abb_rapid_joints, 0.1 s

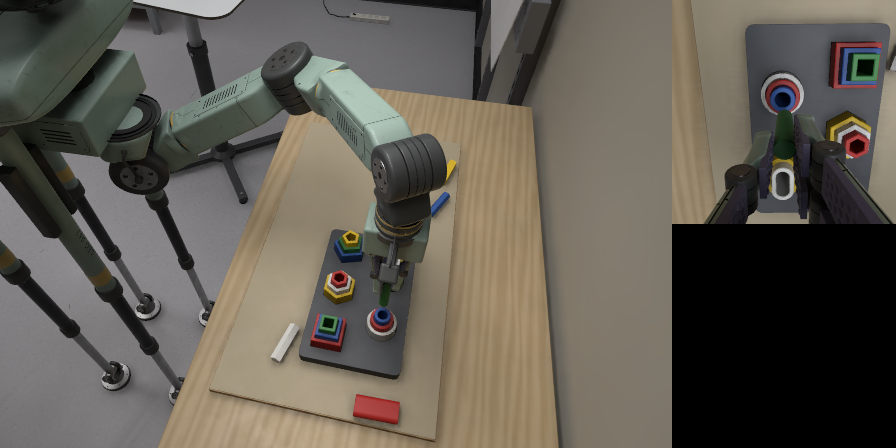R joints -19 118 83 74 64 104 33, 737 -212 175, 0 1 -100, -100 5 1, 14. Torso joints 587. Base. Camera 724 -617 820, -10 61 -79, 98 17 0
MoveAbsJ [-18.9,118.2,82.8,73.5,64.2,104.3,33.3], vmax, fine, tool0;
g_MoveTo 13.7;
Set_torso [587.1];
Set_base [0.0,0.0,0.0];

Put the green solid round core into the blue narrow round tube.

MoveAbsJ [-17.6,117.8,83.4,73.4,64.7,103.5,32.4], vmax, fine, tool0;
g_MoveTo 8.5;
